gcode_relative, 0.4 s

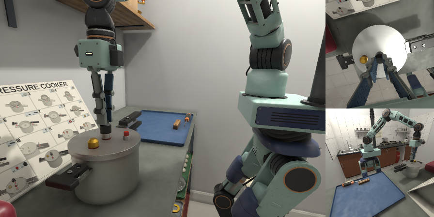R 493 339 999, 1 0 -100, 1 -100 0, 17. Base. Camera 235 719 1124, 25 -94 -23, -97 -26 2

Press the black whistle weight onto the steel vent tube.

G91 G1 X0.0 Y0.0 Z0.5 A-0.1 B-0.1 C0.1 S26.7
